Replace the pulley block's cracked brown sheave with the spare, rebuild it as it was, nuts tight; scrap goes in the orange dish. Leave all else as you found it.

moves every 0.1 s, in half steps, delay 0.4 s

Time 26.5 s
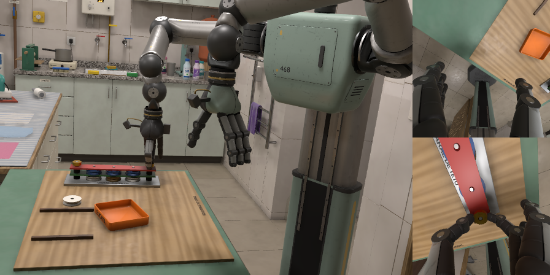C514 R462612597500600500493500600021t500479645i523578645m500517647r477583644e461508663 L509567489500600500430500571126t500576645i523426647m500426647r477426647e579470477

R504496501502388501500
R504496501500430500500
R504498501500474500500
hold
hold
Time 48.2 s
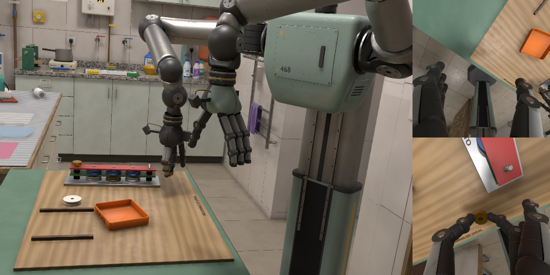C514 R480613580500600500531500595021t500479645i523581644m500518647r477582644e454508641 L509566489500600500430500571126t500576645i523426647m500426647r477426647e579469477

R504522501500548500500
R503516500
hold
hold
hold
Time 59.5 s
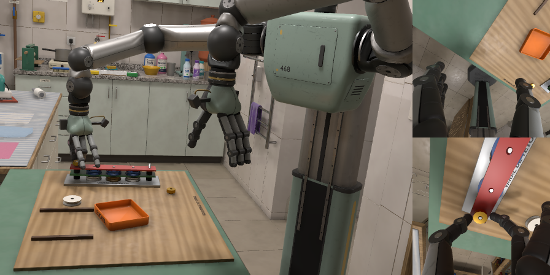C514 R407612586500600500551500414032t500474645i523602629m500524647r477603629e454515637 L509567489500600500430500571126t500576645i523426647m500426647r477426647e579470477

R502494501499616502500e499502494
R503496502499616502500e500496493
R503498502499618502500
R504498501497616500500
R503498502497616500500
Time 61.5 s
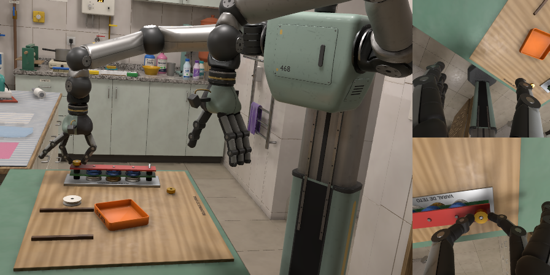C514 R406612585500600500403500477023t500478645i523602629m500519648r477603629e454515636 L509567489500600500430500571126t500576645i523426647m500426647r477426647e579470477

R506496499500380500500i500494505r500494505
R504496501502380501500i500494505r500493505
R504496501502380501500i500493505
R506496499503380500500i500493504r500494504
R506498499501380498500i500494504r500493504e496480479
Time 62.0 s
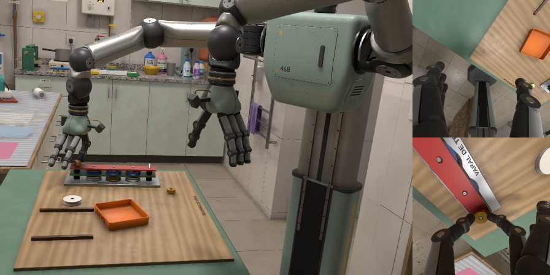C514 R407612585500600500479500402021t500479645i523597633m500518647r477596634e454510636 L509567489500600500430500571126t500576645i523426647m500426647r477426647e579470477

R504496501500382500500i500494504r500493504
R504496501500382500500i500493504m500484494r500495503
R504496501500382500500i500497502r500496502
R504496501502382501500
R504496501502386501500i500499500e500496487
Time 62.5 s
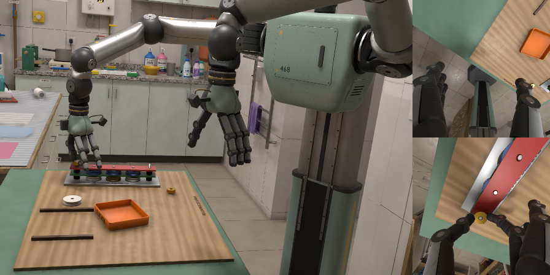C514 R407612586500600500579500439021t500479645i523588640m500517646r477588641e453506635 L509566489500600500430500571126t500576645i523426647m500426647r477426647e579470477

R504496501501386498500i500500499r500498501
R504498501501386498500e499504489
R504496501502386501500i500498501e499506494
R504496501500386500500i500495502r500499500
R504496501500386500500e500506490
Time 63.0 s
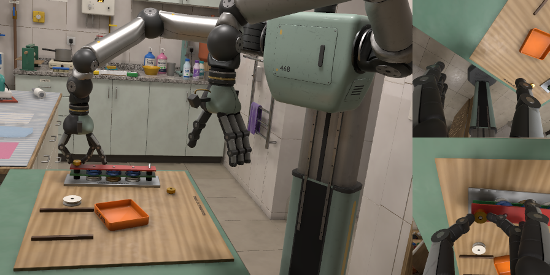C514 R407612586499600500591500542021t500479645i523583643m500517646r477581644e453502634 L509566489500600500430500571126t500576645i523426647m500426647r477426647e579470476

R504496501502386501500
R504498501502384501500r500499500
R504496501503382500500
R504496501501414498500
R504498501500460500500
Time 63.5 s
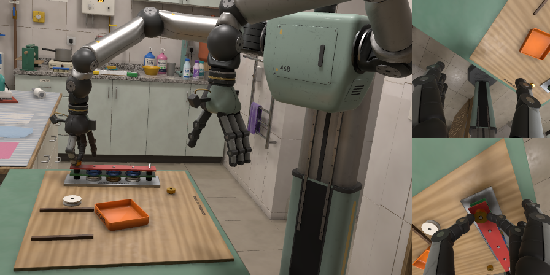C514 R406612586500600500506500600021t500479644i523579645m500518646r477579645e453502633 L509566489500600500430500571126t500576645i523426647m500426647r477426647e579470476

hold
hold
R506496502500502500500t500507498m500488496
R504498501500512500500t500502499m500496499e498514499
R504498501500550500500t500499500m500501500e497538510
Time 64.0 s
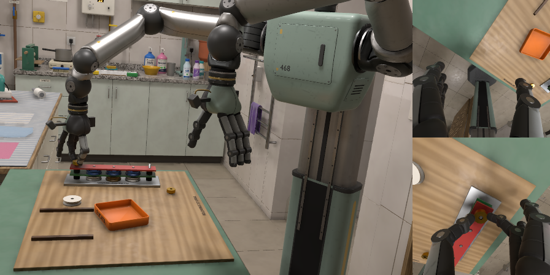C514 R406612586500600500431500572021t500479644i523577645m500518647r477578645e453499631 L509567489500600500430500571126t500576645i523426647m500426647r477426647e579470476

R506496502500588500500
R506498502500608500500t500499500
R503498500500612500500t500499500m500501500
R504498501500610500500t500497500m500502500
R504498501499610502500t500497500
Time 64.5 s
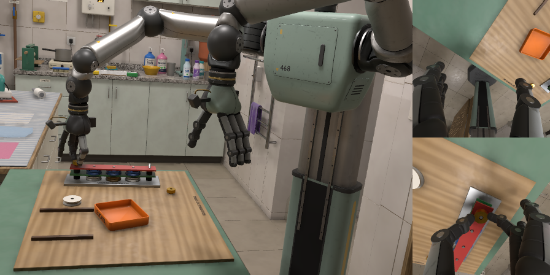C514 R406612585500600500443500582023t500479644i523577645m500519647r477578645e453502633 L509567489500600500430500571126t500576645i523426647m500426647r477426647e579470477

R504498501499612502500e500508497
R504496501500610500500t500499500i500509495m500502500r500509495
R504496498500612500500i500512494r500512494
R504498498499612502500t500501500i500513493r500513493
R503498500499610502500i500512493r500512493
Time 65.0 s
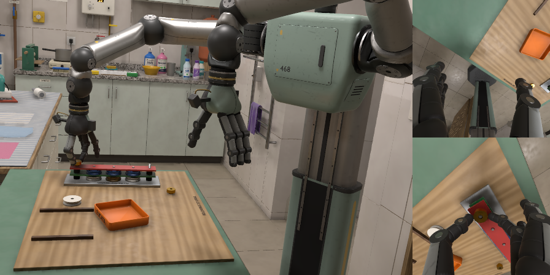C514 R407612586500600500541500591028t500476645i523577645m500521647r477578645e454508636 L509567489500600500430500571126t500576645i523426647m500426647r477426647e579470477

R503498500499612502500i500511492r500511492
R504496498500610500500i500510493r500510493
R504496498498610499500i500508494r500507494
R504498498497612500500
R503498500499610502500r500502498e497506490
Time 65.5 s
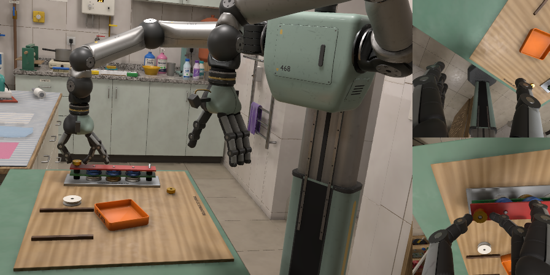C514 R407612586499600500599500511031t500475645i523591638m500523647r477591638e454512637 L509567489500600500430500571126t500576645i523426647m500426647r477426647e579470477

R503496500500612500500e498496486
R501496498500610500500r500501499
R503498500499610502500e499506492
R503498502499612502500e499500494
R502496501499612502500
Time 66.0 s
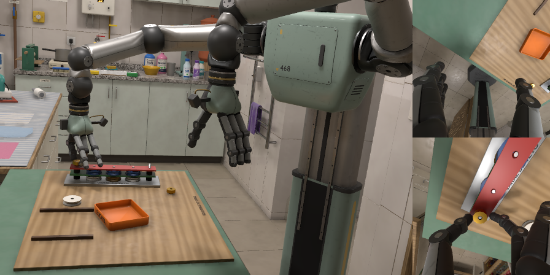C514 R407612585500600500560500420030t500475645i523602630m500523647r477601630e454515637 L509566489500600500430500571126t500576645i523426647m500426647r477426647e579470476

R502496501498612499500i500500499e500504490
R504498501498612499500e499496489
R503496500499610502500i500501499
R503496500499610502500i500504496e497500490
R505498504500612500500i500504496
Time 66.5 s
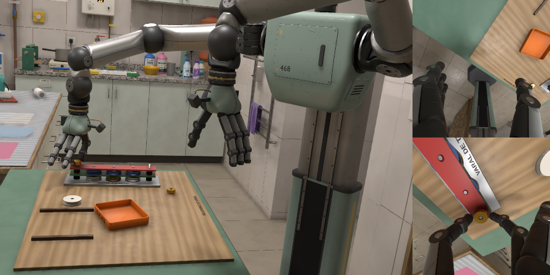C514 R406612585499600500461500408030t500475645i523602630m500523647r477602629e454515637 L509566489500600500430500571126t500576645i523426647m500426647r477426647e579470476

R503496502499612502500
R503498502499602502500i500504497e499510494
R504498501500564500500
R504498498500522500500i500503497
hold
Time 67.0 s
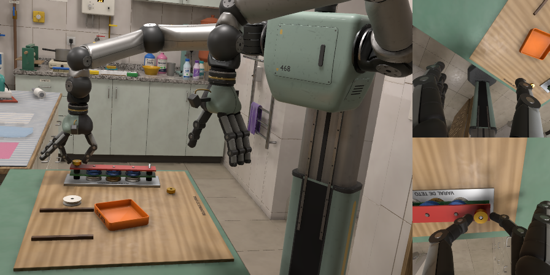C514 R406612585500600500401500488030t500475645i523600631m500523647r477602629e454515637 L509566489500600500430500571126t500576645i523426647m500426647r477426647e579470476

hold
R504496501500500500500
hold
R503496502500498500500t500503500m500495499
R504498501500494500500t500504500m500494499
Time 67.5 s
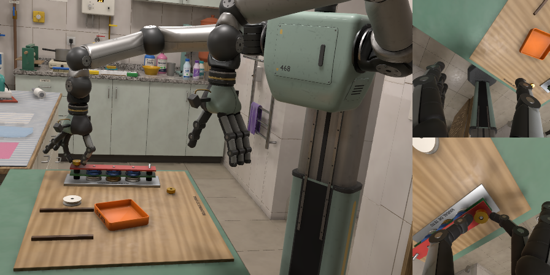C514 R406612586500600500407500536030t500475645i523603629m500523647r477602629e454516637 L509567489500600500430500571126t500576645i523426647m500426647r477426647e579470476

R503498500500468500500t500504500
R503498500500424500500t500504500m500498500
R504496498500392500500t500499500
R504496498500380500500t500503499i500498502m500493498r500499501e497484488
R503498500502380501500t500507497i500494505m500487495r500496503
R504496501502382501500t500511496m500482493r500494505
R504496501500380500500i500494505m500485494r500494505
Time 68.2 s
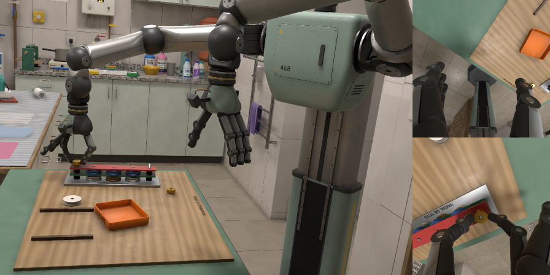C514 R406612586500600500400500509024t500478645i523603629m500520647r477602629e454516637 L509567489500600500430500571126t500576645i523426647m500426647r477426647e579470476

R504496501501380498500t500511497i500494505r500494505e500484487
R504496501500380500500t500510497i500494505r500493505
R506496499500380500500i500493505r500493504
R506496499502380501500i500493504r500493504
R504498501502382501500i500494504r500493504e497480485
